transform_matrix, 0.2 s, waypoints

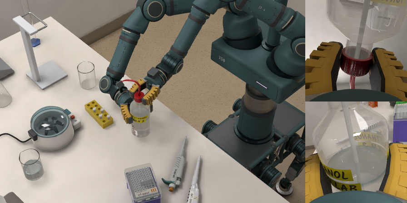R 658 -89 997, 7 100 0, 100 -7 0, 67. L 657 -89 1087, 98 18 -11, -18 98 -1, 34. Camera 1452 915 2375, -45 -53 -72, -75 66 -2
right matrix: -0.004 0.997 0.072 0.658 0.001 -0.072 0.997 -0.089 1.000 0.004 -0.001 0.997; gripper: 0.067
left matrix: -0.109 -0.182 0.977 0.657 -0.033 0.983 0.179 -0.089 -0.993 -0.013 -0.114 1.087; gripper: 0.034

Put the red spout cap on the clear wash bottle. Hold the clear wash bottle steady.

right matrix: -0.004 0.997 0.072 0.658 0.002 -0.072 0.997 -0.089 1.000 0.004 -0.002 0.998; gripper: 0.062
left matrix: -0.111 -0.113 0.987 0.659 -0.025 0.994 0.111 -0.089 -0.993 -0.013 -0.114 1.086; gripper: 0.003
